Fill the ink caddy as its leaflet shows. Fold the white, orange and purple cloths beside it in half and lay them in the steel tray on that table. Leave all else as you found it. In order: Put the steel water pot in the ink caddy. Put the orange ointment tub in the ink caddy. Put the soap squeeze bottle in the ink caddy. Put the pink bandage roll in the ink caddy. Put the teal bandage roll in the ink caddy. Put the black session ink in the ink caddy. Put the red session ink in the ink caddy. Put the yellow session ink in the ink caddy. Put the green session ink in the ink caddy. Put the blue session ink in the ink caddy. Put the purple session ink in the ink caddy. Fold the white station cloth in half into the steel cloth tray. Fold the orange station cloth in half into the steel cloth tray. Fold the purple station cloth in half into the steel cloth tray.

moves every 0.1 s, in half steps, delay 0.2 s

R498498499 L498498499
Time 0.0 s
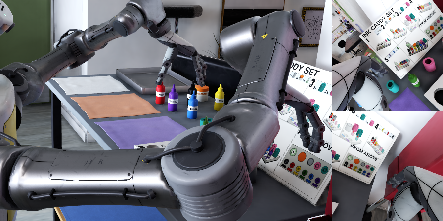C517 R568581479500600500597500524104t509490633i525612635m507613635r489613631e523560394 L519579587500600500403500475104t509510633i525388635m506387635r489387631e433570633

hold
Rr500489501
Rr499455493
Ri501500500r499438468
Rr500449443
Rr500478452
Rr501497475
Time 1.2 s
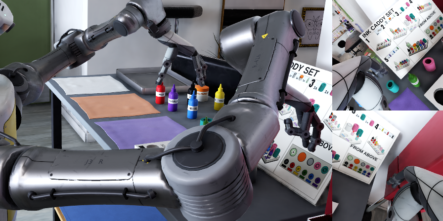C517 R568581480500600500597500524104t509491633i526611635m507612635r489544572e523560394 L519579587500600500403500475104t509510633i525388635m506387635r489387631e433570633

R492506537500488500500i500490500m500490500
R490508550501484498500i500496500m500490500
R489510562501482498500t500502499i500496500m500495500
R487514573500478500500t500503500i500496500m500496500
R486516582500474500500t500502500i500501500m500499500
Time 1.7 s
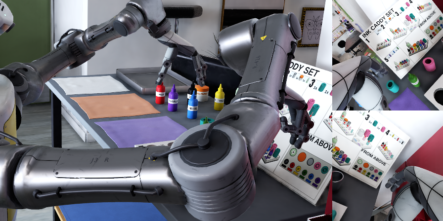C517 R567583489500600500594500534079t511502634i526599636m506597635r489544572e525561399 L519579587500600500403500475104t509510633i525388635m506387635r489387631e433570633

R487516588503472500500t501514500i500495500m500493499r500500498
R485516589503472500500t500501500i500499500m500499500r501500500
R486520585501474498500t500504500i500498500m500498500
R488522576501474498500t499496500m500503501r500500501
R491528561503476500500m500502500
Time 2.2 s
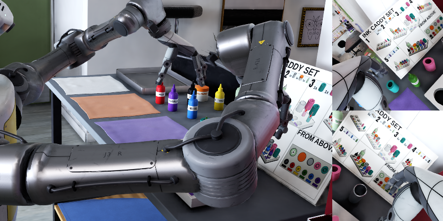C517 R564587511500600500583501555067t512510634i526595636m506593635r489544571e529564414 L519579588500600500403500475104t509510633i525388635m506387635r489387631e433570633

R495534544503480500500
R497536530501482498500
R498530523501486498500
R498522516503490500500
R498516509502494501500
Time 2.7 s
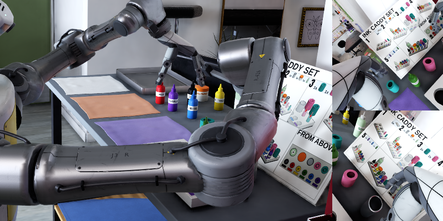C517 R562596526500600500571500571071t512508634i526595636m506595635r489544571e531570425 L519579588500600500403500475104t509510633i525388635m506387635r489387631e433570633

R499508504500496500500
hold
hold
R498498496
Rt500499500i500501500
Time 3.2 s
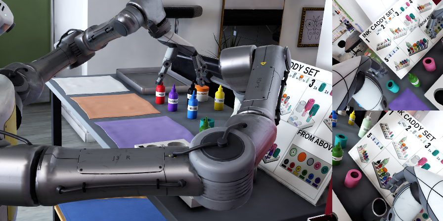C517 R562599527500600500568500573071t512508634i526595636m506595635r489544571e532572426 L519579588500600500403500475104t509510633i525388635m506387635r489387631e433570633

R500504497t500502500i500497500m500496500
R500512497t501503500i500496500m500495500e502518504
R497524498m500495500
R497536498t501503500i500496500
R498540499t500504500i500498500m500498500
R500536497t501519498i499491499m500491498r500500497
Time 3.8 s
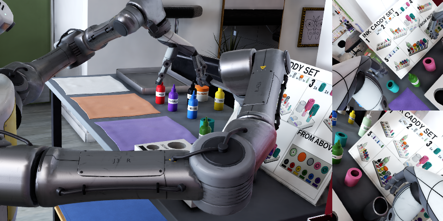C517 R562602527500600500568500573064t512510634i526591636m506590635r489544571e532575426 L519579588500600500403500475104t509510633i525388635m506387635r489387631e433570633

R498528499t500501500i500499500m501500500r500499500
R497520498i500502500m500503501r500500501
R497510498
Rm500501500
hold
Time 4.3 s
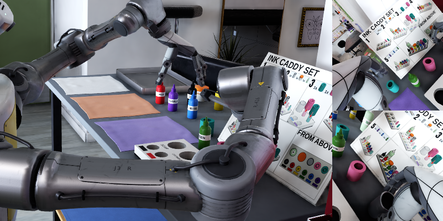C517 R562611527500600500568500573057t513515634i525588635m507588635r489543571e532580425 L519579588500600500403500475104t509510633i525388635m506387635r489387631e433570633

R500498497
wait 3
R498496496
hold
hold
R497498498
hold
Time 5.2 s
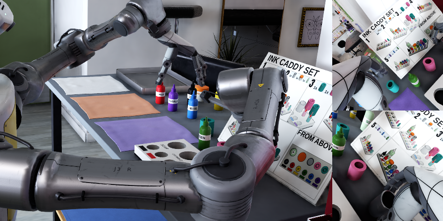C517 R562611527500600500568500573059t512513634i525589635m507589635r489544572e532580425 L519579588500600500403500475104t509510633i525388635m506387635r489387631e433570633

Rt500502500i500498500m500498500
Rt501505500i500495500m500495500
hold
Rt501504500i500495500m500495500
Rt501504500i500495500m500495500
Rt501504500i500495500m500495500
Rt501504500i500495500m500495500
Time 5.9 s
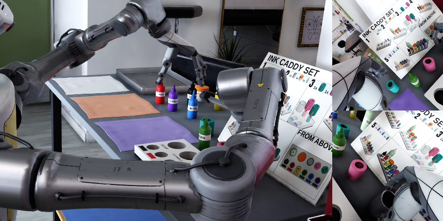C517 R562611527500600500568500573049t513518634i525583635m507583635r489544572e532580425 L519579588500600500403500475104t509510633i525388635m506387635r489387631e433570633

Rt501504500i500495500m500495500
Rt501504500i500495500m500498500
Rt500505499i500498499m500498499r500500499
Rt501513497i499495498m500495498r500500497
Rt502520495i499491498m500491497r500500497
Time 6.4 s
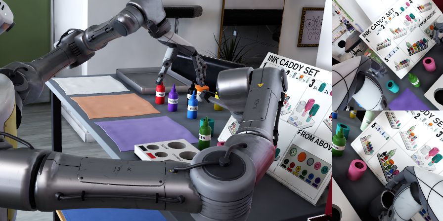C517 R562611527500600500568500573039t514522634i526577636m507577636r489544572e532580425 L519579588500600500403500475104t509510633i525388635m506387635r489387631e433570633

Rt501520495r500500497
Rt501519496i499489498m499490497r500500497
Rt501519496r500500497
Rt501519496r500500497
Rt501519495r500501497
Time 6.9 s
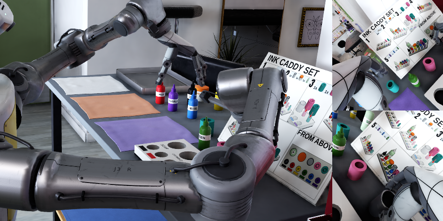C517 R562611527500600500568500573036t514524634i526577635m507577635r489544567e532580425 L519579588500600500403500475104t509510633i525388635m506387635r489387631e433570633

R500496497t501519495m500491497r500501497
R498488499t501520495r500501497
R498476499t501519496
R496462499t501519496r500501498
R489452502500502500500t501519495
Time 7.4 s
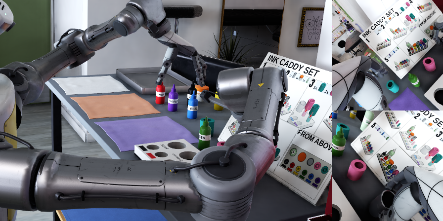C517 R562610527500600500568500573036t514524634i526577635m506576635r489545562e532579425 L519579588500600500403500475104t509510633i525388635m506387635r489387631e433570633

R473452510500510500500t501520495r500501499
R456460515500516500500t501520495
R444472518500522500500t501519496
R438482516500524500500t501519496
R435490506500524500500t501519495
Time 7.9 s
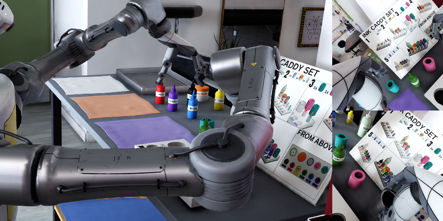C517 R557600529500600500573500569036t514524634i526577635m506576635r489546560e532572428 L519579588500600500403500475104t509510633i525388635m506387635r489387631e433570633

R434494495500524500500t501520495e498490516
R438498486500522500500t501520495e498490513
R445504483500518500500t501519495e498494509
R458510483500514500500t500519495
R472514487499508502500t500519496
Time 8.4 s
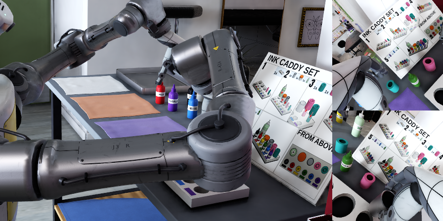C517 R540598530500600501587499550036t514524634i526577635m507576635r489546560e531566432 L519579588500600500403500475104t509510633i525388635m506387635r489387631e434570633

R486516492t500519496
R495512496t500519496
R497506498t500520495
Rt500520495
Rt500520495
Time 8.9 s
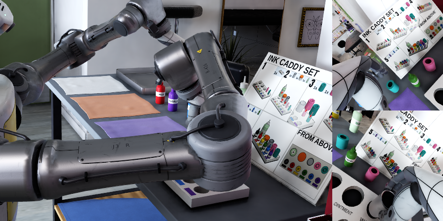C517 R535602528500600500589500546036t514524634i526577635m506576635r489546560e531567432 L519579588500600500403500475104t509510633i525388635m506387635r489387631e434570633

Rt500520495
Rt500519495
R498502499t500519495
R500506500t500519496
R500510497t500519496
R500510497t500519496
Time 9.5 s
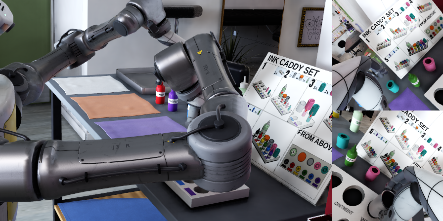C517 R535603528500600500589500546036t514524634i526577635m506576635r489546560e531568432 L519579588500600500403500475104t509510633i525388635m506387635r489387631e434570633

R500512497t500520495
R498512499t500520495
R498512499t500520495
R498512499t500519495
R498512496t500519495
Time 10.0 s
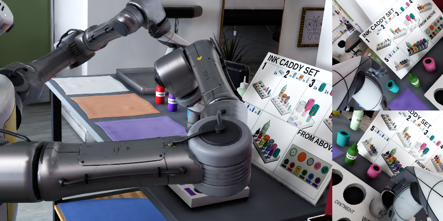C517 R535606528500600500589500546036t514524634i526577635m506576635r489546560e531569432 L519579588500600500403500475104t509510633i525388635m506387635r489387631e434570633

R498510496t500519496
R498508499t500519496
R498504499t500519496
Rt500520495
Rt500520496
